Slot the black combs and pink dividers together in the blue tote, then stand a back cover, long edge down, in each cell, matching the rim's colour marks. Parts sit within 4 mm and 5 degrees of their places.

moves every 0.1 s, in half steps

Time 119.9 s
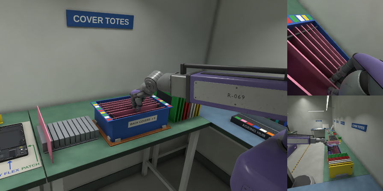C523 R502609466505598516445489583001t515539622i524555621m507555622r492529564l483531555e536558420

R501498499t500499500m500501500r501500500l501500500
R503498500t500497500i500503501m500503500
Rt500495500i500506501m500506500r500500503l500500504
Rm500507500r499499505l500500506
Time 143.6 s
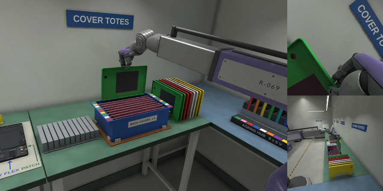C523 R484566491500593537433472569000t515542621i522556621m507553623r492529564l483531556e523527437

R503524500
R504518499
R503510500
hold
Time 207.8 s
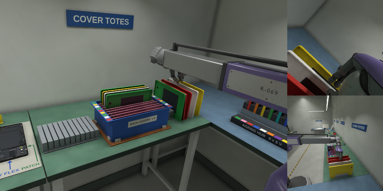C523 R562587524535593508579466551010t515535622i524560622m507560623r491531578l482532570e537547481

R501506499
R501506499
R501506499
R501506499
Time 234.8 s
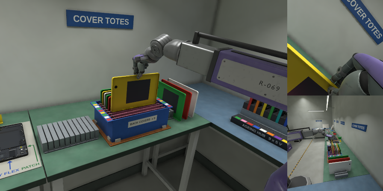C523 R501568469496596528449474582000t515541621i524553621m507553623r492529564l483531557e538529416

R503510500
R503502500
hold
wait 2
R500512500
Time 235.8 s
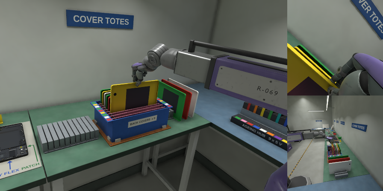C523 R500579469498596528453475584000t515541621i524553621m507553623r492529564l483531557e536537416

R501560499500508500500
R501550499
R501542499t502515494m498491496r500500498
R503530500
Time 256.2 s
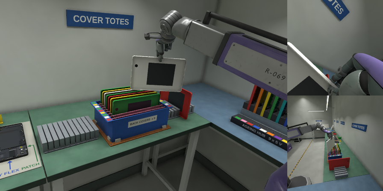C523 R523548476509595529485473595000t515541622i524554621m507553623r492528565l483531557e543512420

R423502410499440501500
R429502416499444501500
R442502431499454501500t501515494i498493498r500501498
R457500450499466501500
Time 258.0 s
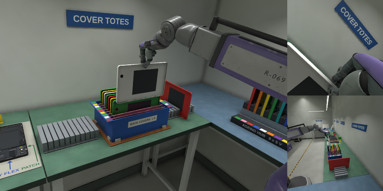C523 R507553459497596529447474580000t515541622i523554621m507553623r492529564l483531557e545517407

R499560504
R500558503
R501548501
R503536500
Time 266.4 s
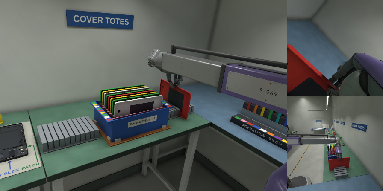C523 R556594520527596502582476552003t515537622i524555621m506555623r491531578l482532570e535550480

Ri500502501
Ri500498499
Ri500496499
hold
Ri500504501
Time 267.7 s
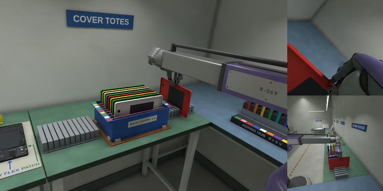C523 R557590520528596503582475552000t515540621i523553621m506553622r492530573l483531565e535548480

R507414502504500496500t502516493r500499496l501499496
R508394503r500499496l501499496
R508386503r500499496l501500497
R506382503r500499496l500500497
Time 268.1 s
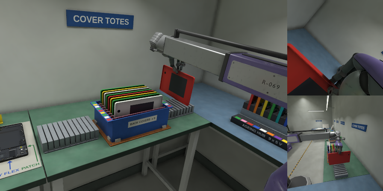C523 R558569521529596504581473552000t515540621i523553621m506553622r492528569l484530560e535532480

R503382500r500499496
R497386491499494499500
R488396479500486500500r500500497l500501499
R468434450500468500500
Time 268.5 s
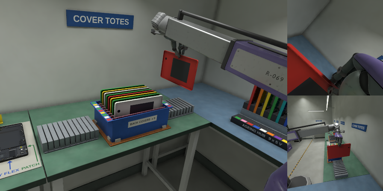C523 R556547519528596506578473557000t515540621i523553621m506553622r492528566l483530557e535512477

R450472423500452500500
R441496404500442500500r500501498
R441502404500440500500
R438504404500438500500
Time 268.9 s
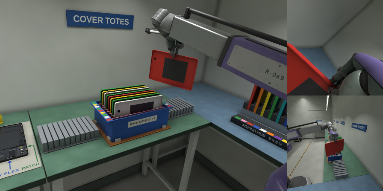C523 R544546501525595516549473583000t515540621i523553621m506553622r492529565l483531557e535510451

R438504404501438501500
R438502404500438503500
R440502407499440501500
R440502407499440501500
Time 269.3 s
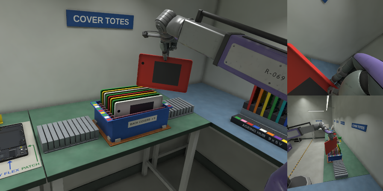C523 R530547483516595525510473596000t515540621i523553621m506553622r492529565l483531557e539511427

R440502407500438503500
R440502407500438503500
R440502410499440501500
R445502414499444501500
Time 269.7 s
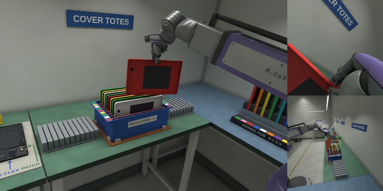C523 R517548464504595530470473592000t515540621i523553621m506553622r492529565l483531557e544513409

R450500423499448501500
R463500442499460501500t501515494r500500498l501500500
R474500461499472501500
R488500481497486503500
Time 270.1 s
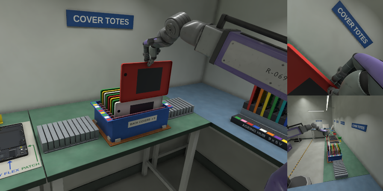C523 R510548453497595530448473581000t515540621i523553621m506553622r492529564l483531556e547513401

hold
R501498501499498501500
hold
R503498500
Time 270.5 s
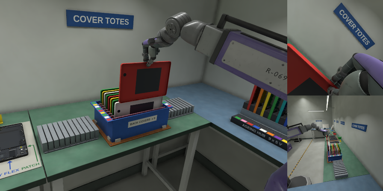C523 R509548453496596529447473581000t515540621i523553621m506553622r492529564l483531556e547513402

R503502500500502500500
R501512504503502500500
R498530507504502499500
R497548508503502500500
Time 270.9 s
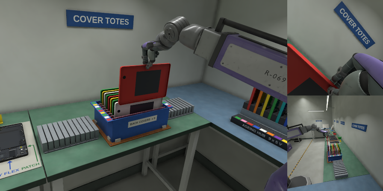C523 R509553454497595531448472581000t515540621i523553621m506553622r492529564l483531556e547516401

R498560507
R500560506
R500554503
R501542501
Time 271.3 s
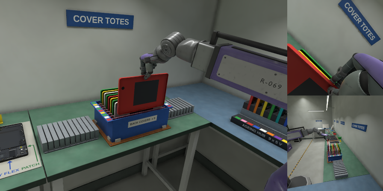C523 R508565455497595531449472581000t515540621i523553621m506553622r492529564l483531556e546526402

R503530500
R503522500
R503516500
R503508500
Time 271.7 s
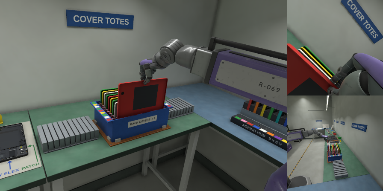C523 R508569455497595531449472581000t515540621i523553621m506553622r492529564l483531556e546530402

hold
hold
hold
R503510497
R501528496499502499500
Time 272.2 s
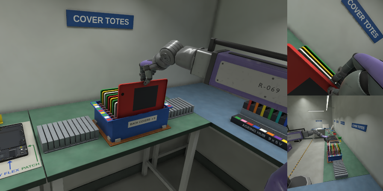C523 R508571455497595531449472581000t515540621i523553621m506553622r492529564l483531556e546531402

R501550496499506499500
R501566499499510499500
R501568499500510500500
R501560499500508500500
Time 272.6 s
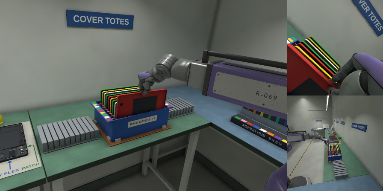C523 R508584455499595530453473584000t515540621i523553621m506553622r492529564l483531556e544541401

R503550500
R503542500
R503530500
R503518500i499494498m499491495
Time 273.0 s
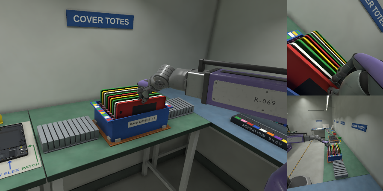C523 R508592455500595530454473585000t515540621i523553621m506553622r492529564l483531556e543548401

R503510500
Rt501511495i499496498m499493496
R503500500t500504499i499499500m500498499r500500499
Rt500499500i500501500m501500500r500500501
R503500500m501501500r499500500
Rt500499500i500501500m500501500r500500499
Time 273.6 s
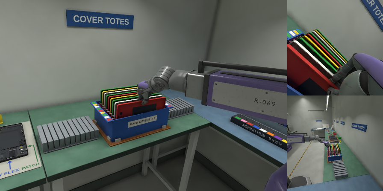C523 R508593455500595530454473585001t515539622i523554621m507555623r492528565l483531556e543550401

R503498497t500499500m500501500r500500499
R504498496t500497500i500503501m500503500
R504496496t500495500i500506501m500506500r500500503l500499503
R506496497m500505500r500499505l499500505
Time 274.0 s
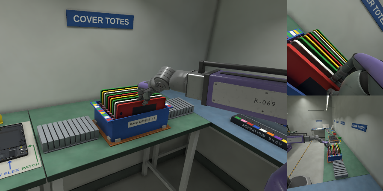C523 R509593454500595530454473585009t514535622i523558622m506559623r493528566l483530558e544549401

Rt500498500i500504501r499501508l499501510
R504498499l499501507
hold
Rr500501503l500501502
Rr500501503l500501502
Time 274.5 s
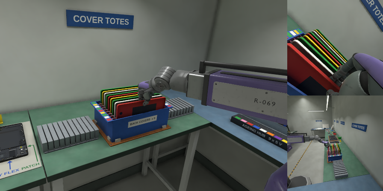C523 R509593454500595530454473585012t514534622i523561623m506561623r492530574l482532566e544549400

R501492499r500501503l500501502
R503478497r499501503l500501504
R503458497t501496500i500504500m500504500
R504436499497500500500t501493500i500508500m500508500
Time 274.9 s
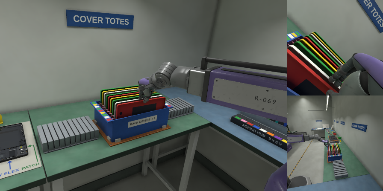C523 R509587453500595530454473585016t515532622i523563623m506563623r491531578l482533570e544546400

R504420501490498496500t500490500i500510500m500510500
R503414503480494488500t500492500i500508500m500508500
R499416504475492486500
R499422504473490487500
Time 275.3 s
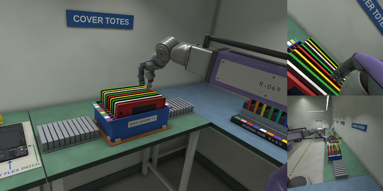C523 R509571453506598517450488586034t515523622i523572623m506572623r491531578l481533570e542529405

R500436503476492490500
R503454503482494493500
R501472501489496494500
hold
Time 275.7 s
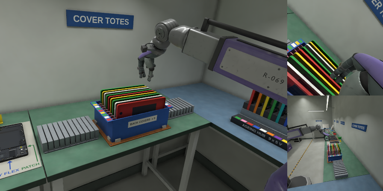C523 R509563453511599506446500584035t515523622i523573623m506572623r491531578l481533570e540517411

hold
hold
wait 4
R504500501
hold
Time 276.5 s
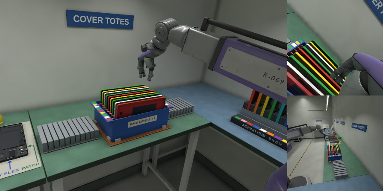C523 R509563454511599506446501584035t515523622i523573623m506572623r491531578l481533570e540517412

R503498500
hold
hold
hold
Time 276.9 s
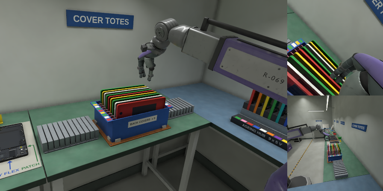C523 R509563453511599506446501584035t515523622i523573623m506572623r491531578l481533570e540517412

hold
hold
hold
hold
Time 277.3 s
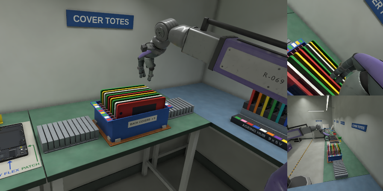C523 R509563453511599506446501584035t515523622i523573623m506572623r491531578l481533570e540517412

done
